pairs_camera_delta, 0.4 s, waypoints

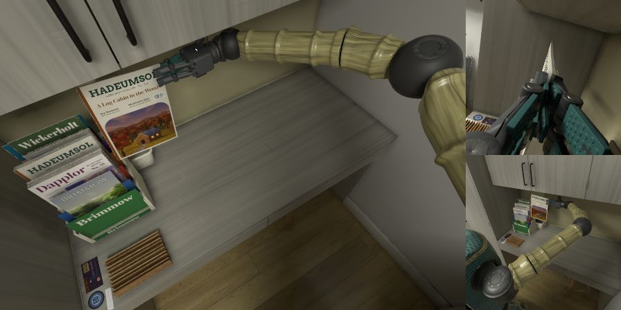R -198 -219 683, -84 48 -25, -54 -66 53, 3. Base. Camera 909, -7 -56 -83

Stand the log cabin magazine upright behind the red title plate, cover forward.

position x=-138 y=+76 z=-35 rotation rx=-1.7 ry=-1.7 rz=+1.5 grip=-3 | base forward=+0 left=+0 turn_left=+0.0
